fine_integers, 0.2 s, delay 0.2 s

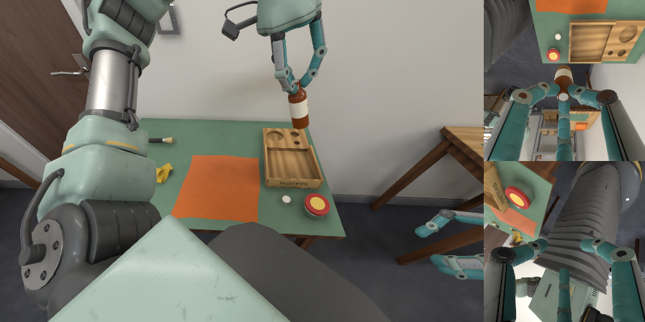R 380 -186 172, -38 59 -71, -83 -56 -2, 55, tips 0 -36 147, 31 18 146, -31 18 146. L 417 168 384, 17 -29 -94, 45 87 -18, 13, tips 0 14 146, 14 -8 146, -11 -7 146. Base. Head 37 47. Camera 89 48 522, 54 41 -73, 60 -80 0
38016,-18565,17202,-23024,12184,9351,5525,0,-3610,14654,3071,1758,14622,-3071,1758,14622,41672,16750,38375,6480,28076,-3552,1282,0,1406,14594,1423,-775,14563,-1118,-657,14614,0,0,0,6490,8214

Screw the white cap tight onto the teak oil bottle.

35955,-11462,20607,-20657,1566,8954,5585,0,-3641,14710,3099,1770,14629,-3099,1770,14629,40206,5581,44218,6244,27249,-4561,0,0,-28,13878,-466,245,13467,756,376,13420,4,-16,-4,6485,8213
